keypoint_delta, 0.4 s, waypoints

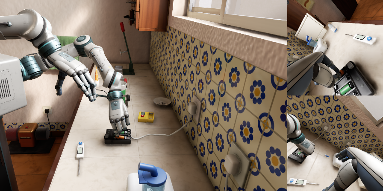R -194 267 623, 0 100 0, 99 0 -15, 93, tips 15 -10 122, 21 103 119, 4 105 123, -13 105 119, -28 101 98. L -76 489 753, 23 97 1, -10 1 99, 0, tips 17 -42 121, 21 -55 121, 6 -36 87, -9 -32 78, -18 -32 70. Camera 538, 2 39 92, 100 -5 0

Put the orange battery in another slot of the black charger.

R500500500 L500516500t498492496i500497500m500500500r500500499l500500500
